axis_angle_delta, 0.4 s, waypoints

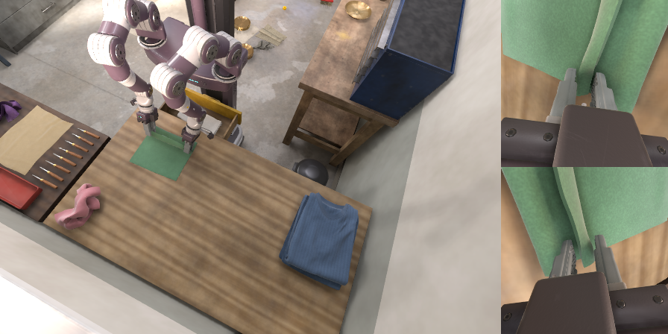R 374 -95 832, 45 13 -88, 89 3 46, 26. L 369 123 827, 47 -10 -88, -88 -8 -46, 22. Base. Camera 715 559 1884, -35 -10 -93, -43 90 7

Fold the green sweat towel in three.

right position: 0.5 0.1 1.1; rotation: -0.25 0.97 -0.01 2.2
left position: 0.4 0.0 1.1; rotation: 0.27 0.96 0.00 2.2; gripper: 2.4
base: 0.0 0.0 0.0
